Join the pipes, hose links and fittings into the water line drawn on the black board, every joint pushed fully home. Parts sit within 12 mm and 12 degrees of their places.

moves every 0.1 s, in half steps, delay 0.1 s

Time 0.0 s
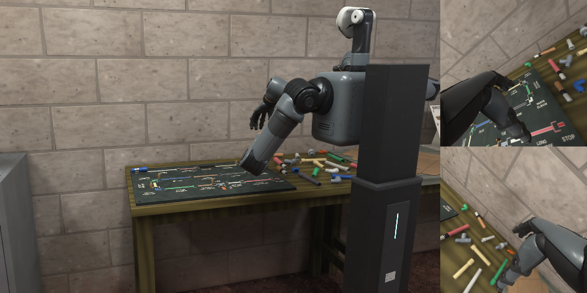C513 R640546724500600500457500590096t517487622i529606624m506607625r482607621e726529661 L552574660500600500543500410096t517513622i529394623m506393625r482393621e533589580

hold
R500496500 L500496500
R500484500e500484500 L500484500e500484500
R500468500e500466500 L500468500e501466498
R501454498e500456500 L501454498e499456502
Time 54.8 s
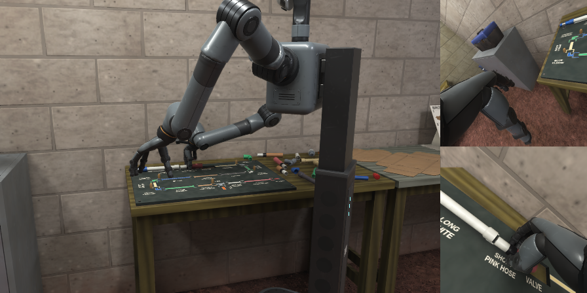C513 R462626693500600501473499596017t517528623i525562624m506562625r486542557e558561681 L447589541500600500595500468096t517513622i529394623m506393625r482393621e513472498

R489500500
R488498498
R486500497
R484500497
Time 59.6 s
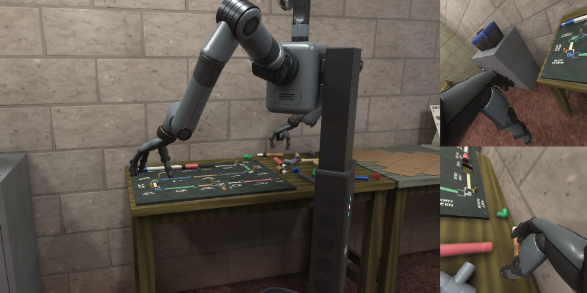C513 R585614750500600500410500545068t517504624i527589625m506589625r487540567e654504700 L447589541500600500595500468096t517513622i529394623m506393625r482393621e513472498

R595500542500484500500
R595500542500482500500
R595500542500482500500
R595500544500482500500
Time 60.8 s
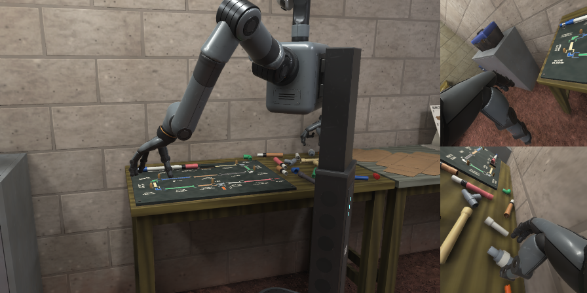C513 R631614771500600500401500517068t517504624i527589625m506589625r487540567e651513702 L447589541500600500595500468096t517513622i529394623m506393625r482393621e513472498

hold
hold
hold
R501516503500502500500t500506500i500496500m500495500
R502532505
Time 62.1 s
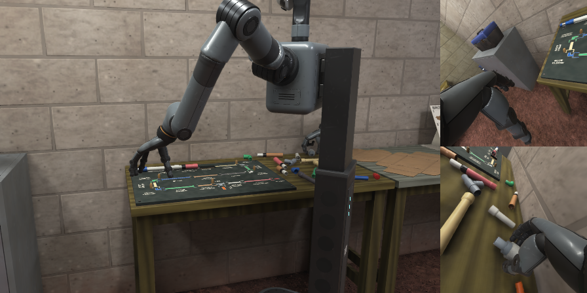C513 R632627772500600501402500518043t517516624i526577625m506574624r487540567e646526702 L447589541500600500595500468096t517513622i529394623m506393625r482393621e513472498

Rt499504500i499494500m500495500
Rt499504500i499494500m500495500
Rt500499500i499494500m500501500
Rt500501500i500499500m500499500
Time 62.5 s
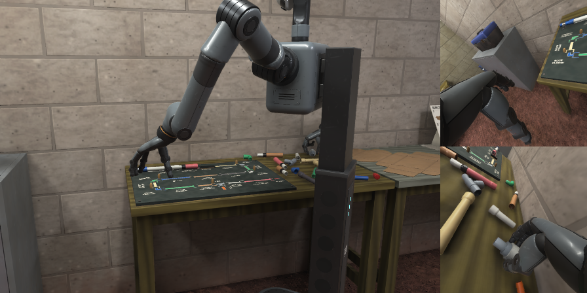C513 R632627772500600501402500518035t517518624i526571625m506570625r487540567e646527702 L447589541500600500595500468096t517513622i529394623m506393625r482393621e513472498

Rt501514498i500494499m500494498r500500499
Rt502527494i499489497m500488496r500500497
Rt503534489i499484495m500484494
Ri499484495r500500497
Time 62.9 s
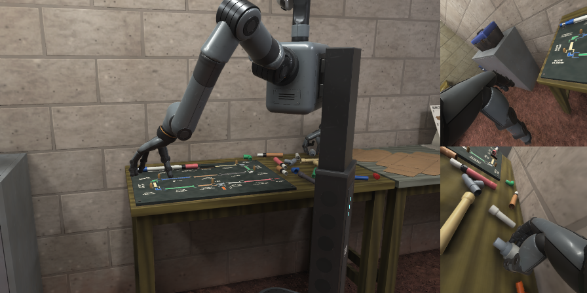C513 R632627772500600501402500518032t516520624i526569625m506569625r487540565e646527702 L447589541500600500595500468096t517513622i529394623m506393625r482393621e513472498

Rt504533489i499482494m500482493r500500497
Ri499482495r500500497
R500494500r500500497
R497472497500498500500
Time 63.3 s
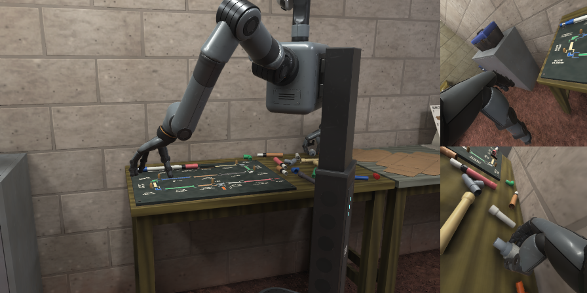C513 R632627772500600501402500518032t516521624i525569625m506569625r487540561e646527702 L447589541500600500595500468096t517513622i529394623m506393625r482393621e513472498

R493448489500492500500i499483495r500501497
R484442473500480500500
R475448462499468502500
R470464458499464502500r500501499
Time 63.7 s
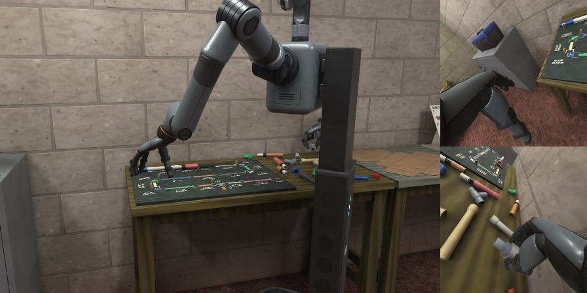C513 R629617768500600501400500507031t516521624i525569625m506569625r487541558e650516702 L447589541500600500595500468096t517513622i529394623m506393625r482393621e513472498

R470480458500462500500
R470490458498462499500
R470494460497462501500
R472496460497462501500
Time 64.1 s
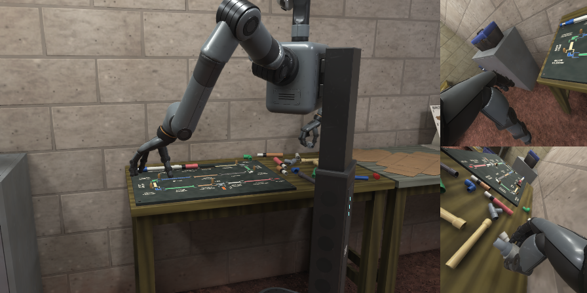C513 R623612759500600501402500479031t516521624i525569625m506569625r487542557e651506703 L447589541500600500595500468096t517513622i529394623m506393625r482393621e513472498

R470498460499462502500
R471500462500464500500
R471500462498464499500
R470498464498462499500
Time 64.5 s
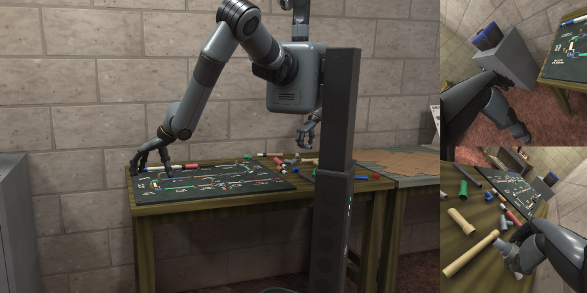C513 R616612750500600501412500452031t516521624i525569625m506569624r487542557e649503705 L447589541500600500595500468096t517513622i529394623m506393625r482393621e513472498

R470498466499462502500
R472500467499464502500
R472500467500464500500
R468498470500462500500
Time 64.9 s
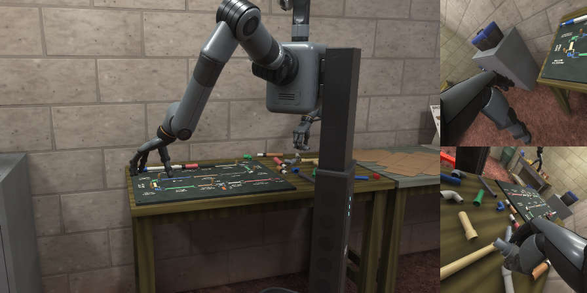C513 R610612742499600501430500429031t516521624i525569625m506569625r487542557e646501708 L447589541500600500595500468096t517513622i529394623m506393625r482393621e513472498

R468498470498462499500
R470498470498464499500
R470500472500464500500
R470500472500462500500t505534489m500483494r500501499
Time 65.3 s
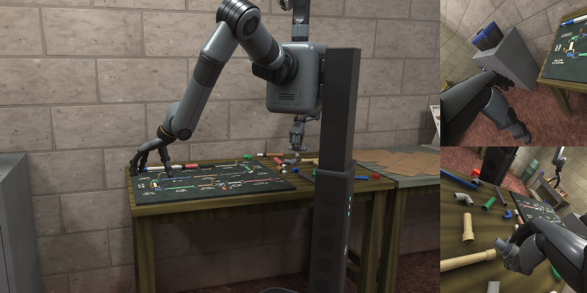C513 R603612736500600500453500412031t516521624i525569625m506569624r487542557e641499712 L447589541500600500595500468096t517513622i529394623m506393625r482393621e513472498

R469498474500462500500
R469498474497464501500
R469498474497464501500
R470500477500462500500
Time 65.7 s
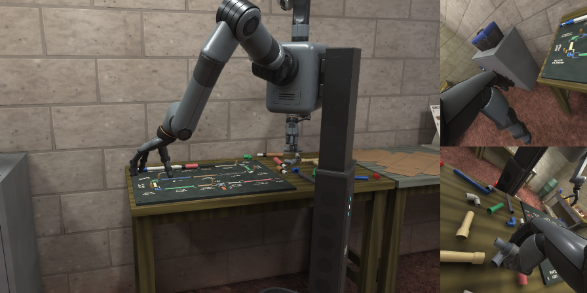C513 R596612730499600500481500402031t517521624i525569625m506569625r486543556e637499715 L447589541500600500595500468096t517513622i529394623m506393625r482393621e513472498

R469500479500462500500
R468500478500464500500
R468498478500464500500
R469498480500462500500
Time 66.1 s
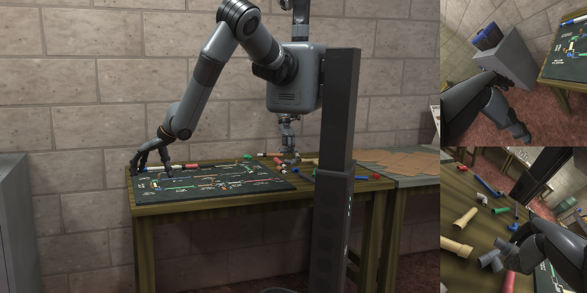C513 R589612724499600500509500400031t517521624i525569625m506568625r486543556e634502717 L447589541500600500595500468096t517513622i529394623m506393625r482393621e513472498

R469500480500462500500
R468500482498464499500
R468498482498462499500
R467498484500462500500
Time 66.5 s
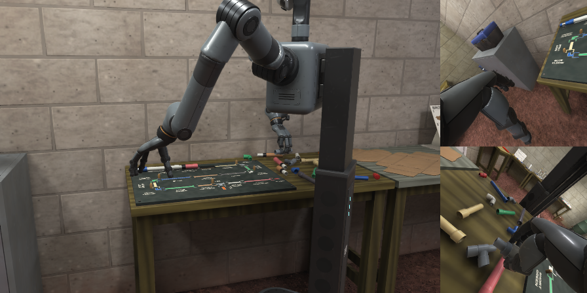C513 R582612720499600499538500407031t517521624i525569625m506568625r486543556e630508719 L447589541500600500595500468096t517513622i529394623m506393625r482393621e513472498

R467500486500464500500
R467500484500464500500
R467500486500462500500
R468500489500462500500
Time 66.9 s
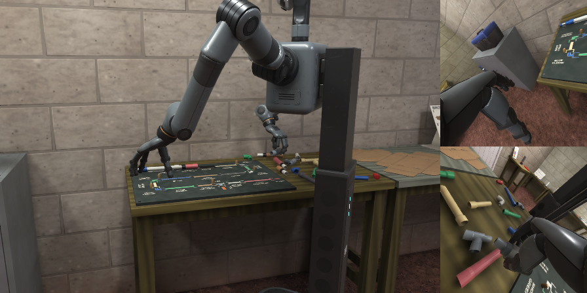C513 R575612717499600500562500422031t517521624i525569625m506568625r486543556e625514721 L447589541500600500595500468096t517513622i529394623m506393625r482393621e513472498

R468500489500464500500
R468498489500464500500
R467498491500464500500
R468500493500466500500
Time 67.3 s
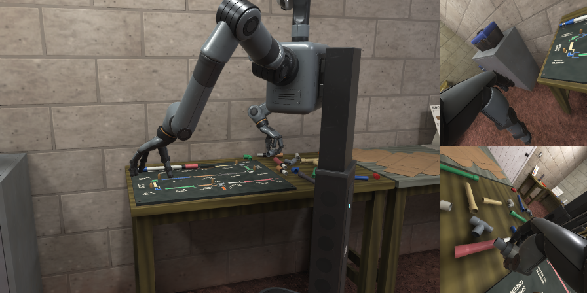C513 R567612714500600499582500443031t517521624i525569625m506568625r486543556e619520722 L447589541500600500595500468096t517513622i529394623m506393625r482393621e513472498

R473500493500470500500
R485500495500482500500
hold
hold
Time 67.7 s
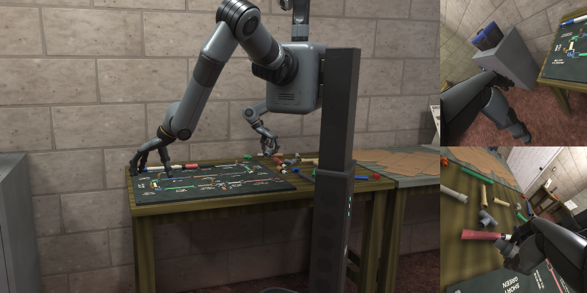C513 R563612713500600499591500459031t517521624i525569625m506568625r486543556e613524723 L447589541500600500595500468096t517513622i529394623m506393625r482393621e513472498

hold
hold
B500500501
B500500511
B500500528
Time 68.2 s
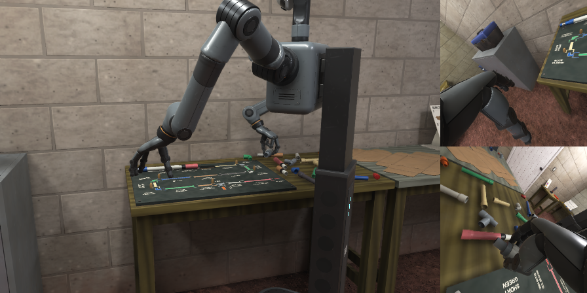C513 R563612713500600499591500458031t517521624i525569625m506568625r486543556e613524723 L447589541500600500595500468096t517513622i529394623m506393625r482393621e513472498

R498498499 L501500496 B500500547
B500500556
B500500554
B500500541
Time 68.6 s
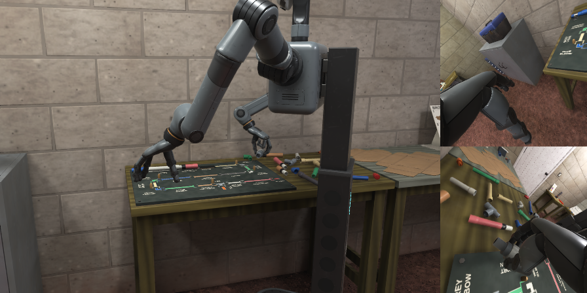C513 R549612710500600499595500469031t517521624i525569625m506568625r486543556e598524725 L455588525500600500598500479096t517513622i529394623m506393625r482393621e526472490

B500500522
hold
R503502503 L500498506
hold
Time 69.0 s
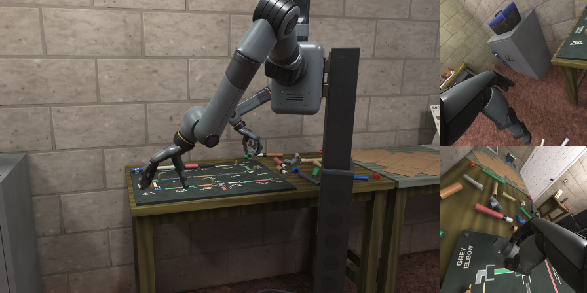C513 R540612706500600500597500478031t517521624i525569625m506568625r486543556e587524726 L461589514500600500599500488096t517513622i529394623m506393625r482393621e535472485

R500498500
hold
hold
hold
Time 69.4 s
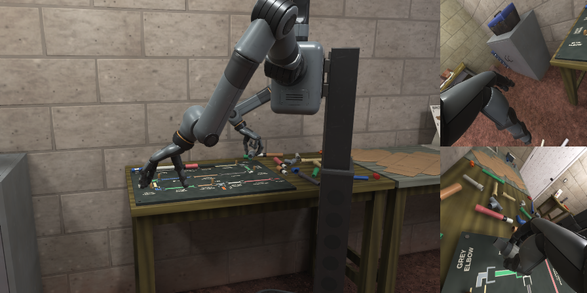C513 R541612707500600499597500477031t517521624i525569625m506568625r486543556e588524726 L461589515500600500599500487096t517513622i529394623m506393625r482393621e534472486

hold
R491500497500488500500
R477500492500474500500
R470498487500468500500
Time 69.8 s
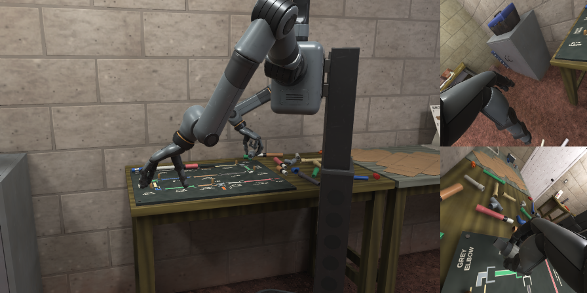C513 R540612706500600499598500481031t517521624i525569625m506568625r486543556e587524726 L461588516500600500599500487096t517513622i529394623m506393625r482393621e534472486

R470498489500466500500
R469500491500466500500
R469500491500464500500
R469500491500464500500
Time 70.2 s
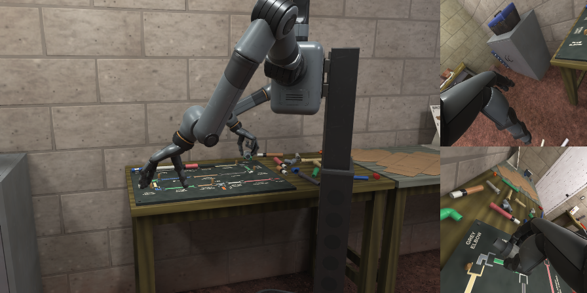C513 R533612704500600499600500506031t517521624i525569625m506568625r486543556e581527725 L461589515500600500599500487096t517513622i529394623m506393625r482393621e534472486

R469500491500464500500
R470500494500464500500 L499500502
R468498495500466500500
R468498495500466500500 L500500500
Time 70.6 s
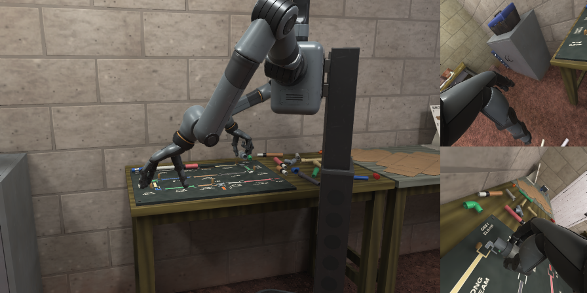C513 R526612702500600499594500534031t517521624i525569625m506568625r486543556e574529724 L461589515500600500599500487096t517513622i529394623m506393625r482393621e534472486

R467500497500464500500
R469500498499464502500
R469500498501464503500
R466500499502464501500
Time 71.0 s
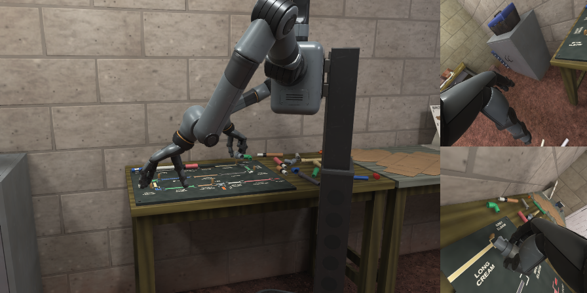C513 R519612701500600499582500558031t517521624i525569625m506568625r486543556e568529723 L461589515500600500599500487096t517513622i529394623m506393625r482393621e534472486

R466500499500466500500
R466500501500466500500
R466498501500464500500
R466500501500464500500
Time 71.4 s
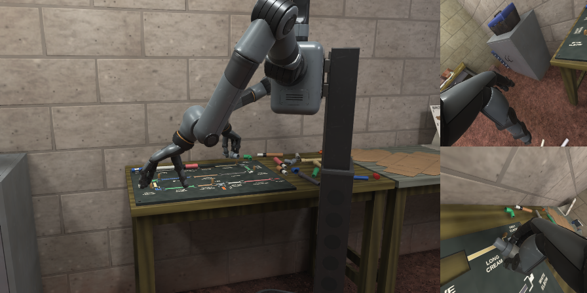C513 R512612701500600500563500578031t517521624i525569625m506568625r486543556e563528722 L461589515500600500599500487096t517513622i529394623m506393625r482393621e534472486

R467500503500466500500
R464500504499464502500
R464498504499464502500
R466498505500464500500
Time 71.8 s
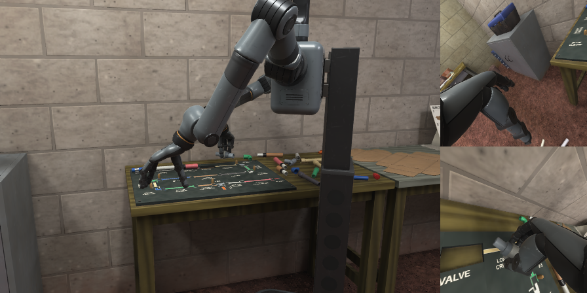C513 R504612702500600500539500592031t517521624i525569625m506568625r486543556e560527722 L461589515500600500599500487096t517513622i529394623m506393625r482393621e534472486

R466500507500466500500
R466500507500466500500
R465500509500464500500
R463500508499464502500
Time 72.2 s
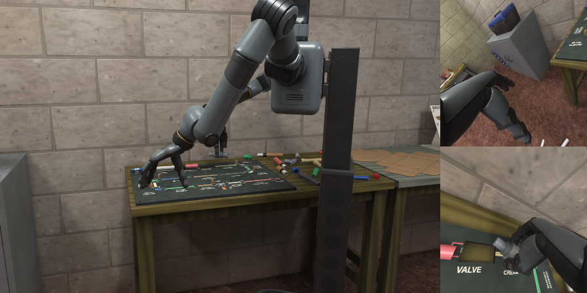C513 R496612703501600500513500599031t517521624i525569625m506568625r486543556e558524722 L461589515500600500599500487096t517513622i529394623m506393625r482393621e534472486

R465502509499466502500
R466506511500466500500
R469514510500468500500
R478524507499478502500
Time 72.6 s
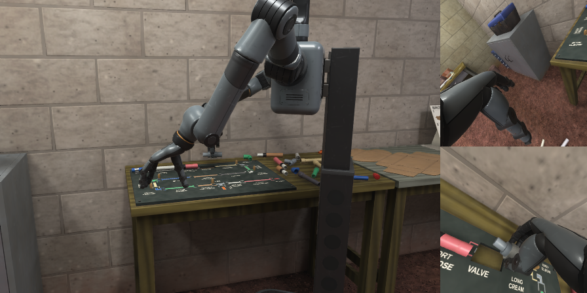C513 R488613705500600500485500599031t517521624i525569625m506568625r486543556e557522723 L461589515500600500599500487096t517513622i529394623m506393625r482393621e534472486

R486530504499488502500
R495524502500494500500e502518494
R497512501
L503500499
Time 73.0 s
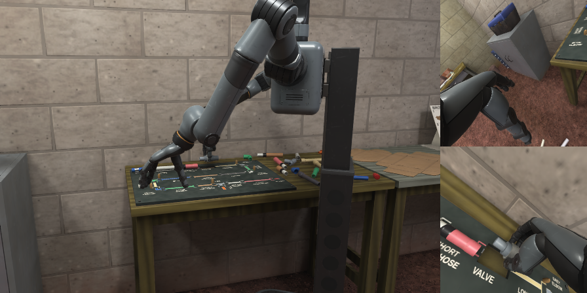C513 R484618706500600500474500596031t517521624i525569625m506568625r486543556e557524722 L461589515500600500599500487096t517513622i529394623m506393625r482393621e534472486

R500500500
hold
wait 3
R503500499
hold
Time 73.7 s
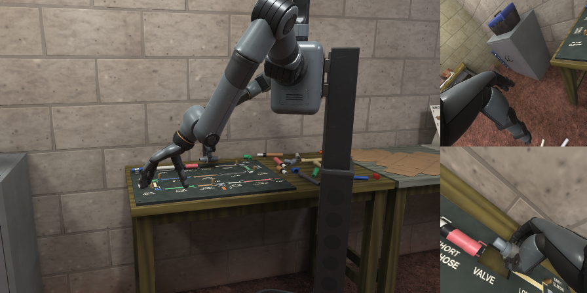C513 R484619706500600500474500596031t517521624i525569625m506568625r486543556e557525722 L461589515500600500599500487096t517513622i529394623m506393625r482393621e534472486

hold
R500498500
hold
R501502498500498500500
R503514486500496500500
R503524473499494502500
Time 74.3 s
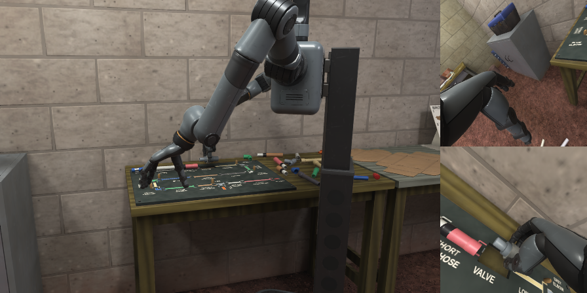C513 R485619706500600500473500596031t517521624i525569625m506568625r486543556e557525722 L461589515500600500599500487096t517513622i529394623m506393625r482393621e534472486

R497524471499494502500
R492520474
R489512483500498500500
R488504492
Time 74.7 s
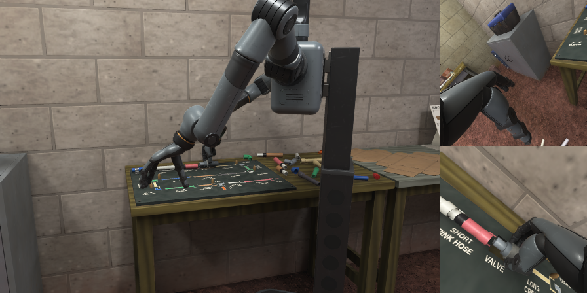C513 R484624700499600500470500595031t517521624i525569625m506568625r486543556e555529719 L461589515500600500599500487096t517513622i529394623m506393625r482393621e534472486

R489500496
R489498496
R487498495 L499500502
R484500497
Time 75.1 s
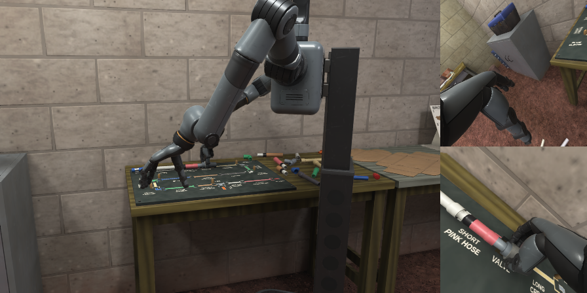C513 R482625699499600500469500595031t517521624i525568625m506569625r486543556e553530718 L461589515500600500599500487096t517513622i529394623m506393625r482393621e534472486

R485500495 L500500500
R489498496499498502500 L499500497
hold
hold
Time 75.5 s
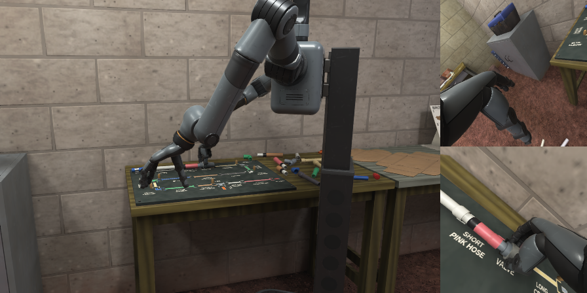C513 R479625698499600500469500595031t516521624i525568625m506569625r486543556e551530717 L461589515500600500599500487096t517513622i529394623m506393625r482393621e534472486

R502494501501500498500
R500490500
R492492497501500498500 L499500502
R487496495501502498500
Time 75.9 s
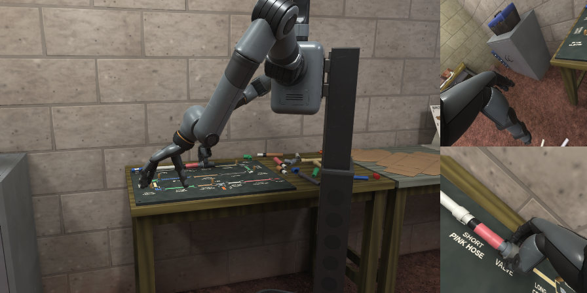C513 R479624698500600500468500595031t516521624i525568625m506569625r486543556e551530717 L461588515500600500599500487096t517513622i529394623m506393625r482393621e534472486

R477496492501510498500
R472496490500518500500
R467494484499516502500 L501500498
R463492485499512502500t508534489i499485496m500483493
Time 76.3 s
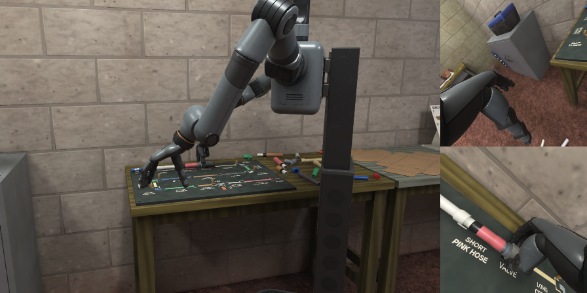C513 R477624698502600501476500597031t514521624i525568625m506569625r486543556e547532714 L461588516500600500599500487096t517513622i529394623m506393625r482393621e534472486

R470494483t506530490i499483495
R473490480 L496504494
R476490479 L497506490
R476490479 L498504493
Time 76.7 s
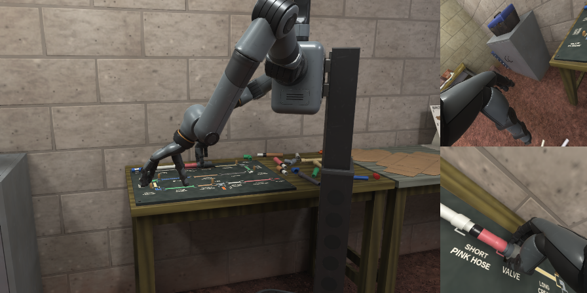C513 R475624698503600501482499598029t511524623i525568625m506572626r486543556e545533712 L461588516500600500599500487096t517513622i529394623m506393625r482393621e534472486

hold
hold
L495504496
R474490476
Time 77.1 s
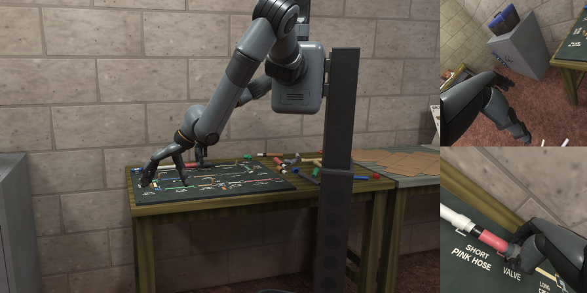C513 R474624698503600501482499598029t510525623i525568625m506573626r486543556e544533712 L462588516500600500599500487096t517513622i529394623m506393625r482393621e534472486

hold
R476490479496498505500
hold
hold
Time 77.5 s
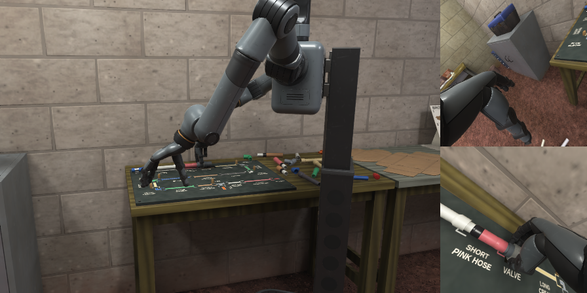C513 R474624698503600502483499598029t510525623i525568625m506573626r486543556e544533712 L462588516500600500599500487096t517513622i529394623m506393625r482393621e534472486

R498496489496482505500
R517500495496470505500
R518500496497478503500 L497504497
R515500495t504529489m500480492 L498502499
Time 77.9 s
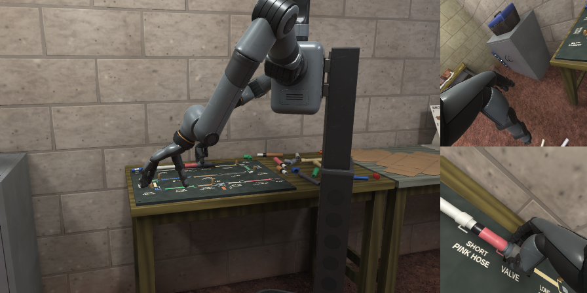C513 R475624698500600501472499596029t514525623i525568625m506572626r486543556e548531715 L461588515500600500599500487096t517513622i529394623m506393625r482393621e535472486

R510502495 L499500502
R510502495 L501498503
R512500496t502528490i499481494
R512502496499502497500 L500498500
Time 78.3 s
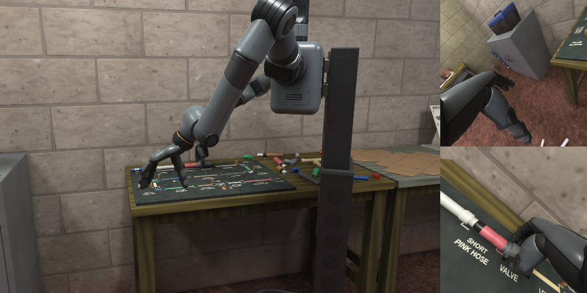C513 R476624698499600500468499595029t515525623i526569625m506572626r486543556e549530716 L461589515500600500599500487096t517513622i529394623m506393625r482393621e535472486

hold
Rt501528490
R512502496t500522493i499486496m500485494
R506502494498500499500t500507499i500495499m500495499 L505498498
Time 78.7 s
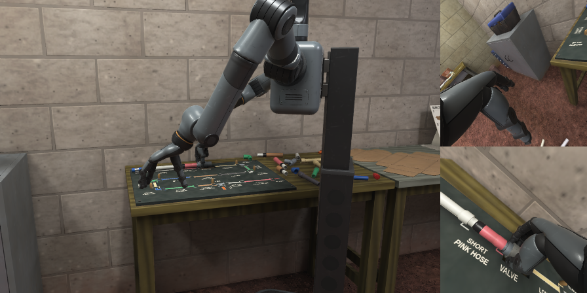C513 R476624698499600500469499595029t515525623i526569625m506572626r486543556e549530716 L460589516500600500599500487096t517513622i529394623m506393625r482393621e534472486

R501502492t500499500i500501500m500501500
Rt500499500i500501500
R502502494t501498500i500501500m500501500 L503500497
R500502494t500497500i500501500m500501500
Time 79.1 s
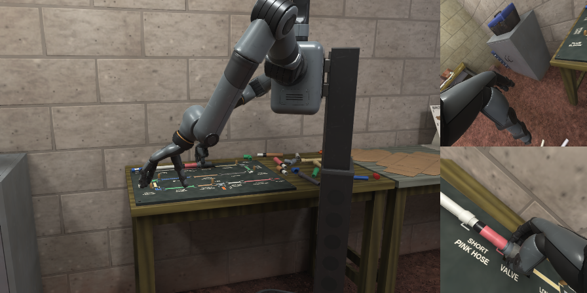C513 R476624698499600500469500595033t514524623i526572625m506575626r486543556e549530716 L461588516500600500599500487096t517513622i529394623m506393625r482393621e534472486

R501498496t501494500i500504500m500503499r500499502
R511476500500504500500t501490500i501509499m500507498r500499505
R520454503500512500500i501509499m500506498r500499505
R539454510500522500500t501495500i501505499m500502499r500499505
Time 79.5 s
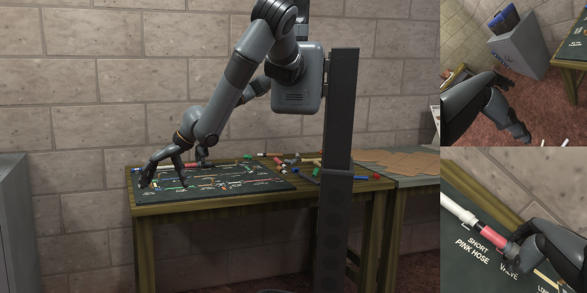C513 R476622697499600500470500595044t515518623i526577625m506580625r487542558e549529716 L461589516500600500599500487096t517513622i529394623m506393625r482393621e534472486

R554466515500530500500i500500501m500498500r500499505
R562480518500536500500i500498500r500499504
R562492518500538500500i500498500r500499503 L500500500
R562498518501538498500
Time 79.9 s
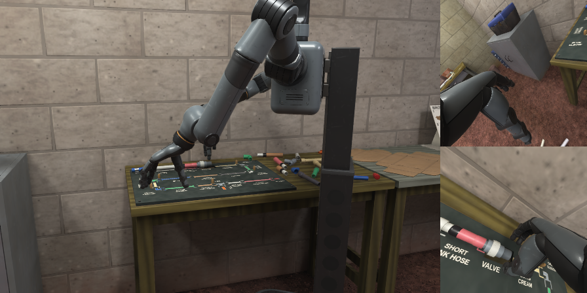C513 R487614700499600500491500600052t516513623i527581625m506581625r487541565e554525721 L461589515500600500599500487096t517513622i529394623m506393625r482393621e534472486

R564500516501536498500t501501501
R564500516500536500500
R564500516500538500500
R562500516501538498500
